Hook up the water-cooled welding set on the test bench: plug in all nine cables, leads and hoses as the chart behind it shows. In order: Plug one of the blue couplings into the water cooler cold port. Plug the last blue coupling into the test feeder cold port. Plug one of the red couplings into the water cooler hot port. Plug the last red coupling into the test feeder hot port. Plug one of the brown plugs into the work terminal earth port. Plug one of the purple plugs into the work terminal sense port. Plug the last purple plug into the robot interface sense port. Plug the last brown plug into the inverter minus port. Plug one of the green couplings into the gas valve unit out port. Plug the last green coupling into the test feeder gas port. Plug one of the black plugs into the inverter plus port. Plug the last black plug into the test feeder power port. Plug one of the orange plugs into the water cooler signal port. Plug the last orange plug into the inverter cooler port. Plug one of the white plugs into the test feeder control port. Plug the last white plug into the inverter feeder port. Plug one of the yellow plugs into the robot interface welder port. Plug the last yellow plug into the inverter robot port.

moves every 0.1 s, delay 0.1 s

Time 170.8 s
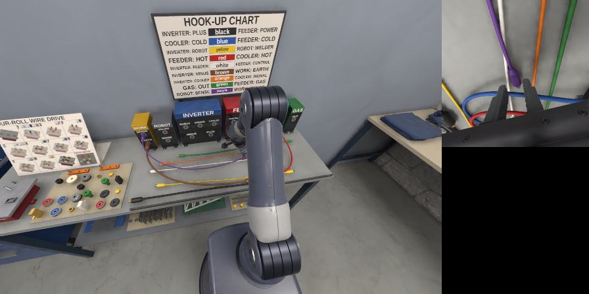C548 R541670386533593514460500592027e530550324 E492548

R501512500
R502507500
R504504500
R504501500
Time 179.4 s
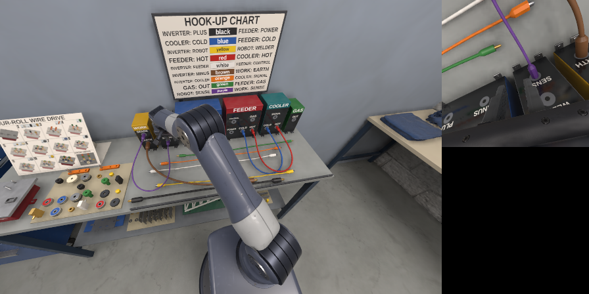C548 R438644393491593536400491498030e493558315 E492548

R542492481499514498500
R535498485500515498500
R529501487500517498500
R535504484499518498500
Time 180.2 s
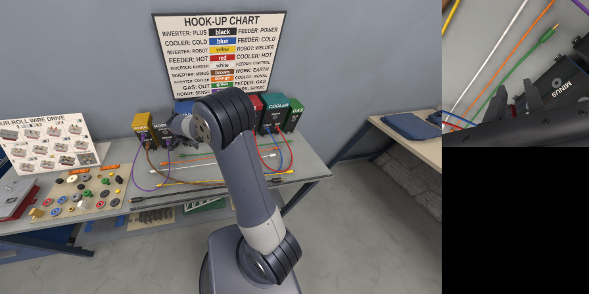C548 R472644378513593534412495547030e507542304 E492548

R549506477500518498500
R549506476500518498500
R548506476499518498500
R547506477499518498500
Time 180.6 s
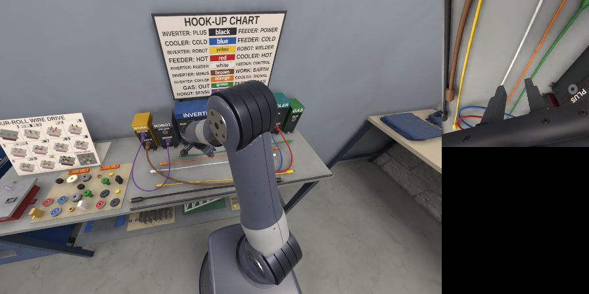C548 R493647368524593530427497569033e514537300 E492548

R548506477500519498500
R545506477500518498500
R541506479500518498500
R533505483500518498500
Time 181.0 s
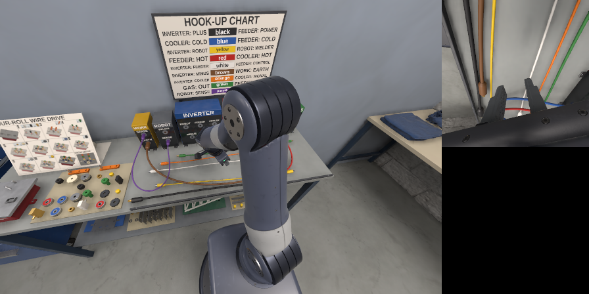C548 R513650358533592521449498586033e520534297 E492548

R527505486499518498500
R531509484499515498500
R539516480500512499500
R539525480500512499500
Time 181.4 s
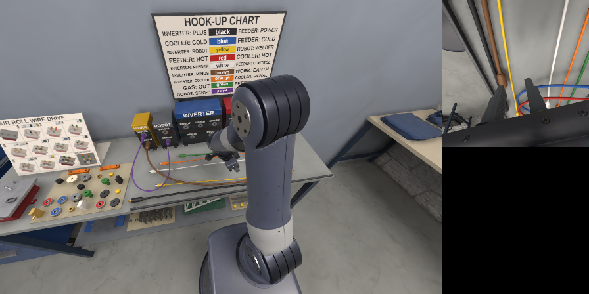C548 R527654351539591512471500596033e524534297 E492548

R534530482500513499500
R520520489500509499500
R506506496500503499500
hold
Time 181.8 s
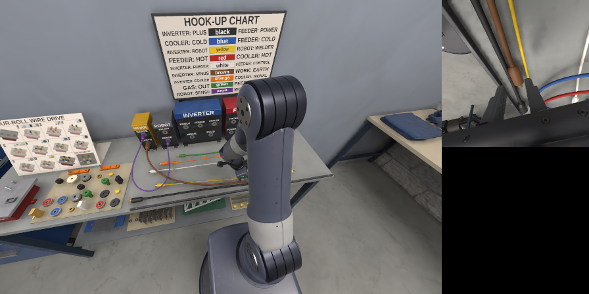C548 R538664345541591506486500599033e526536304 E492548

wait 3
R501500500
hold
hold
R500500500
hold
hold
R509507502500500503497
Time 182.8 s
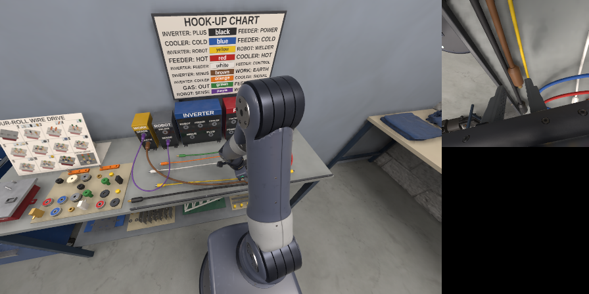C548 R538664346542591506486500599033e526537305 E492548

R516514504499500505497
R513517503499500504500
R505517501
R501515499
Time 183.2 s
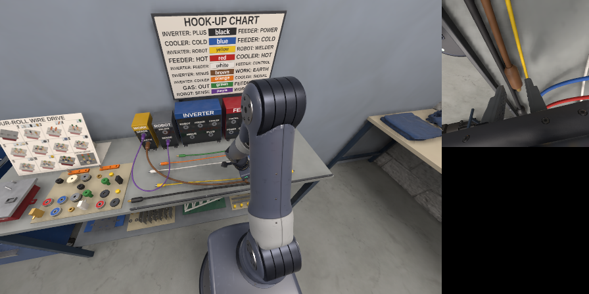C548 R542669347537593505486501599030e529539309 E492548

R501511501
R499505510
R498502517
R499503513
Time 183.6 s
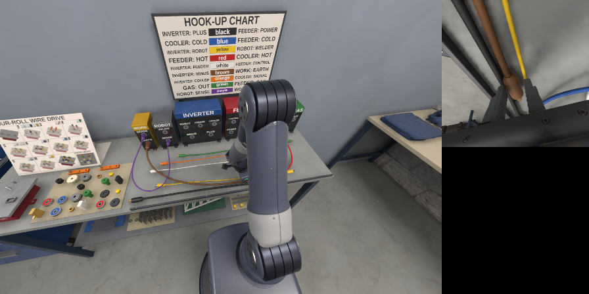C548 R542674349537593505486500599030e528542314 E492548

R500506503
R500505499
hold
hold
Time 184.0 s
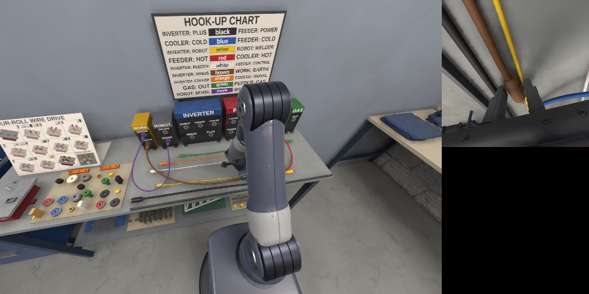C548 R542676352537593505486500599030e527544317 E492548

R501499499500500500470
hold
R501500500
hold
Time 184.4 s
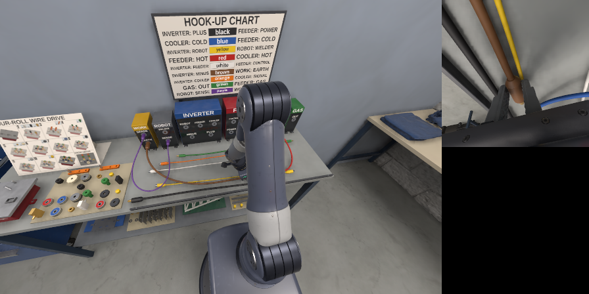C548 R542676352537593505486500599023e527544317 E492548

hold
hold
R498484501
R496469503501499500500
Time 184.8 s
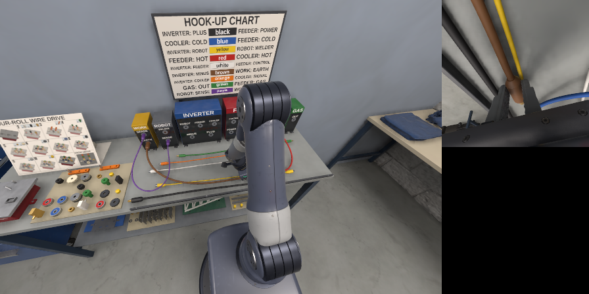C548 R542676352537593505486501599023e527544317 E492548

R492469505500494500500
R488475507500489500500
R482474511500485500500
R478471514500483501500
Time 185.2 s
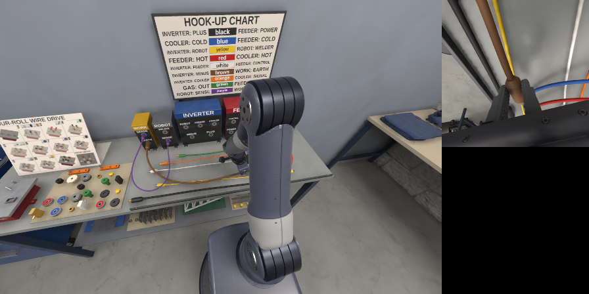C548 R538664354537592509477500597023e528538307 E492548

R474470516500482501500
R471472517500482500500
R468476519500482500500
R467482519500482501500
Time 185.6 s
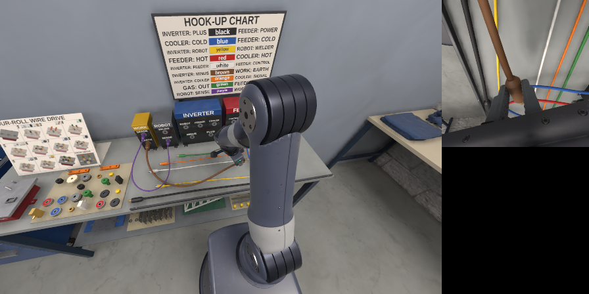C548 R527651361533592518452500588023e526534299 E492548

R468488518500482501500
R470492517500482501500
R471496516500482501500
R471499516500482500500
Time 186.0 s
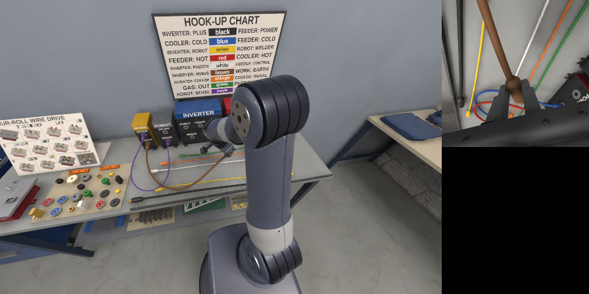C548 R513646369527593526430500571023e523534298 E492548

R468500518501482500500
R466501519501483501500
R466502518500483501500
R467502517500482501500
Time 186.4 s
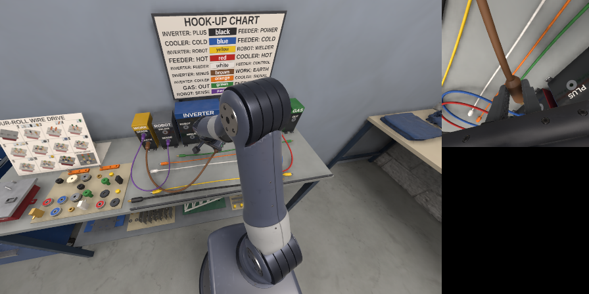C548 R499646377519592533413500550023e518537302 E492548

R469503517500482501500
R471504516500482501500
R471506516500483501500
R470508516500483501500
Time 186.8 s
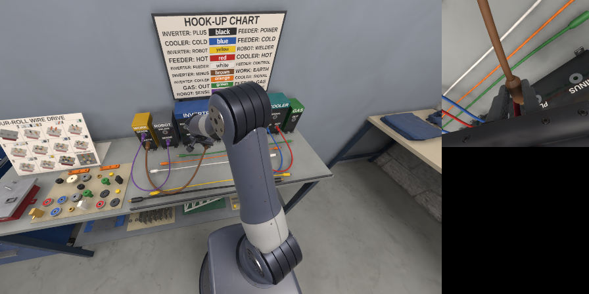C548 R485647384510593536403500525023e513541306 E492548

R467516518500483501500
R467522520501483501500
R472524518501482500500
R479522515500483500500
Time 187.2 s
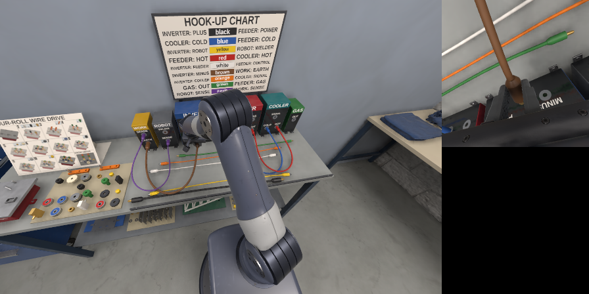C548 R470654393500593538400500499023e507549314 E492548

R486516515500489501500
R491509516
R496503511
R500500503500500500500
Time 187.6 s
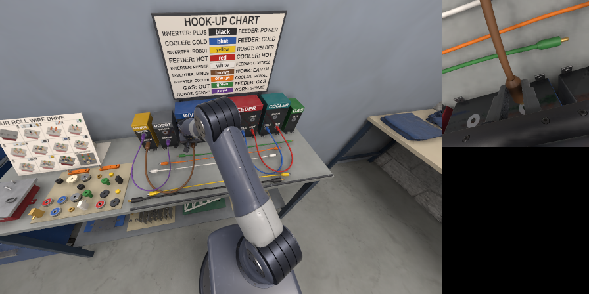C548 R463662400493593537402500482023e503557321 E492548

hold
hold
hold
hold
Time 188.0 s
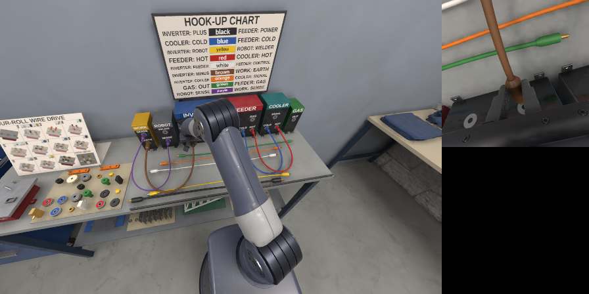C548 R462662401493593537402500482023e503558322 E492548

hold
R501498499
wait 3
R500499503
R499499507
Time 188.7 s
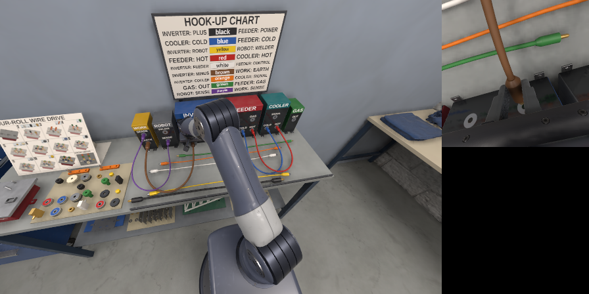C548 R462662401493593537402500482023e503558322 E492548

R499499508
R499499508
R499499510
R498499512
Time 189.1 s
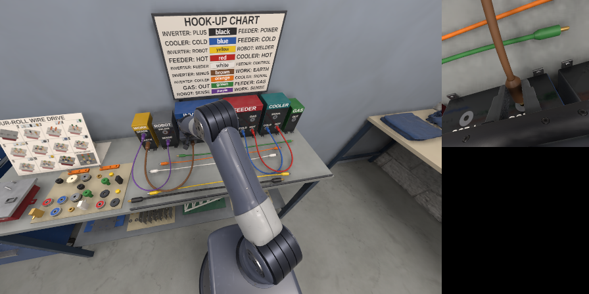C548 R462662404493593537402500482023e502560324 E492548

R498499513
R499499513
R499499513
R498499515
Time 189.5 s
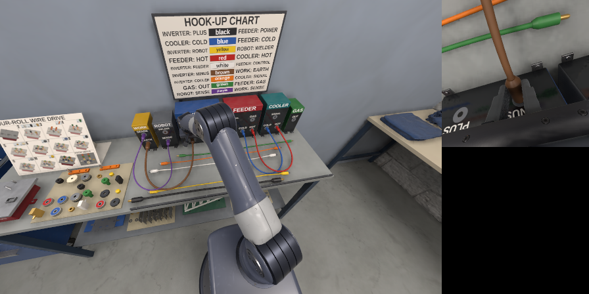C548 R461662409494593536402500482023e501563327 E492548

hold
R499499511
hold
hold
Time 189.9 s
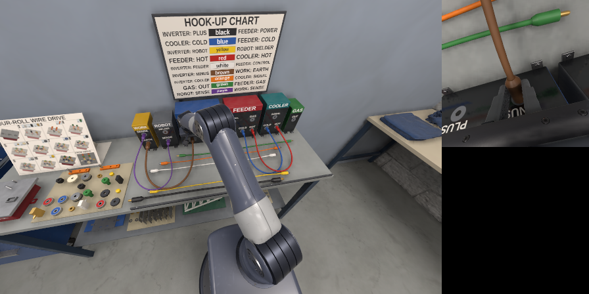C548 R460662411494594535402500482023e501565329 E492548

R500499504
R502498498
R502498497
hold
hold
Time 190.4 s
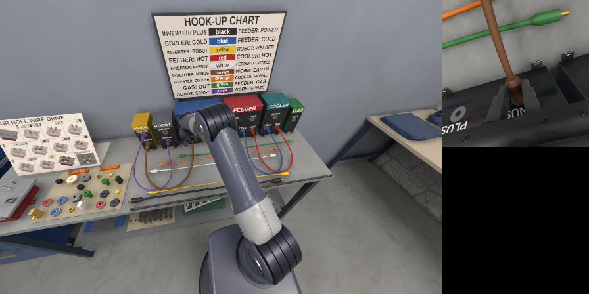C548 R461662409493593536402500481023e502563326 E492548

R502498498501500500510
R502498498501500500509
hold
hold
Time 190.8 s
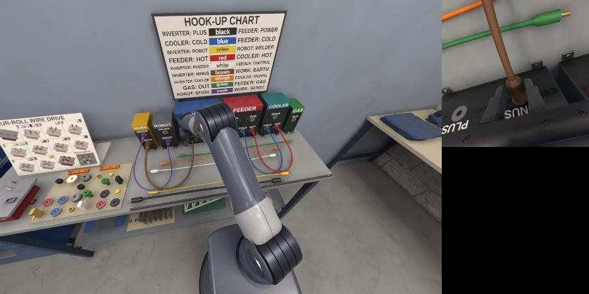C548 R461662409493593537402500481032e502563326 E492548

R505490493500500500503
R511473481
R523469477500504500500
R536481482500510500500
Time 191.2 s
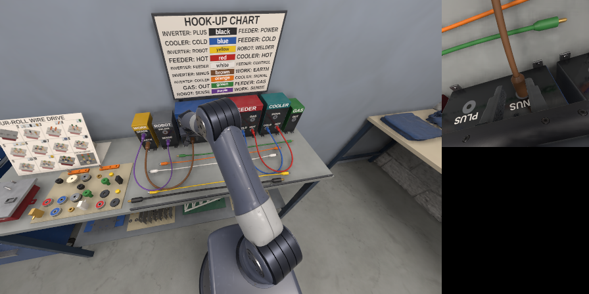C548 R464655404493592537402500482035e504558323 E492548

R547494491500513500500
R553499497501511500500
R550500501501511500500
R542501502500513500500
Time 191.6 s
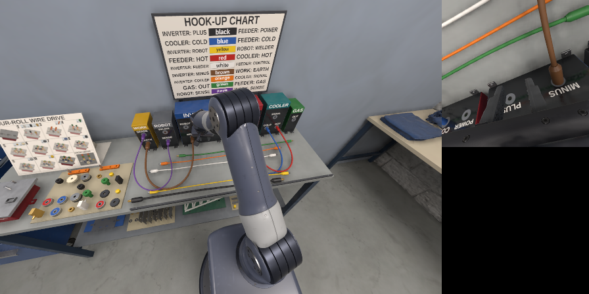C548 R484653401500592539400500499035e512549318 E492548

R537501503500515500497
R538500504501516499500
R543500506501517499500
R551501507501517500500
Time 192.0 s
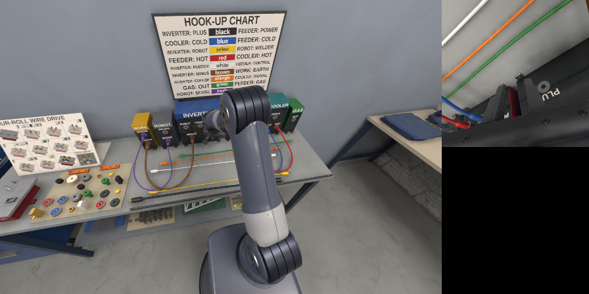C548 R501653403509592539402500522032e518547318 E492548

R555501508501517500500
R556501508501517500500
R555501508500517500500
R555501507500517500500
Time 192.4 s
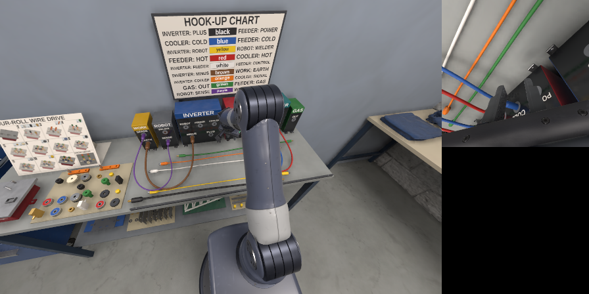C548 R524654407518592536411499546032e526548321 E492548

R555501507501517499500
R554501507501516499500
R554501507501516500497
R554501507501517500500
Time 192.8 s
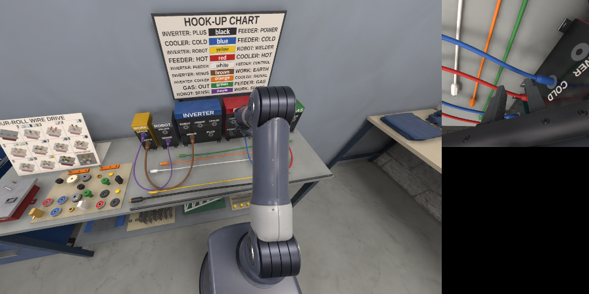C548 R548655411526591531425499567032e535550325 E492548

R555501507501517499500
R555501507501517499500
R555501507501517500500
R554501507501517500500
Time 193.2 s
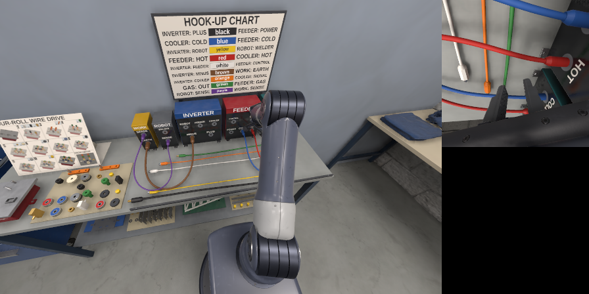C548 R572656414534591524445498584029e544555330 E492548

R553501507501516499500
R554501507501516499500
R554501506501517500497
R554501506501517500500
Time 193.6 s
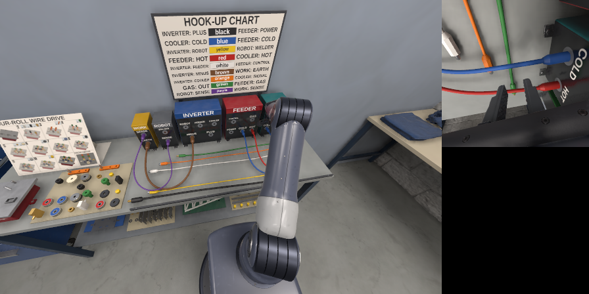C548 R596656418539591516468497595028e555563335 E492548

R541501505501512499500
R519500502500506499500
hold
hold
